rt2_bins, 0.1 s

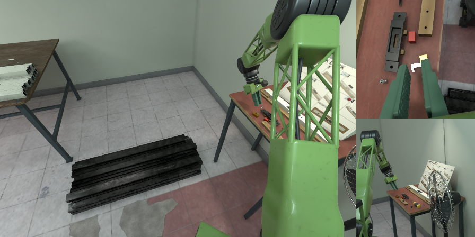R 842 134 919, -25 -52 -81, -90 44 -1, 18. Camera 12 231 1519, 63 31 -71, 44 -90 0

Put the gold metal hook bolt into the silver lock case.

0 127 130 128 128 128 128 212
